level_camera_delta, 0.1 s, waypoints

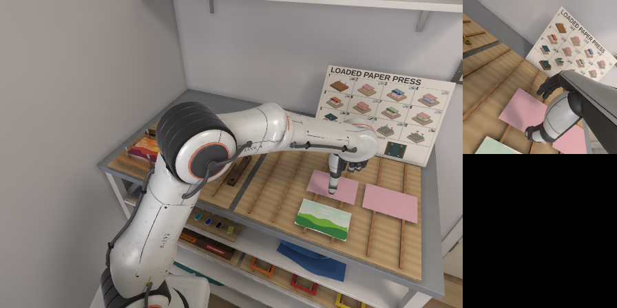R 308 673 644, 0 100 1, 44 -1 90, 93, tips 21 9 177, 34 123 178, 9 124 178, -14 57 94, -30 55 85. Base. Camera 742, -3 66 75, 100 5 0

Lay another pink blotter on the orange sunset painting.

R499506500500500500501t500500500i500500500m500500500r500500500l501500500
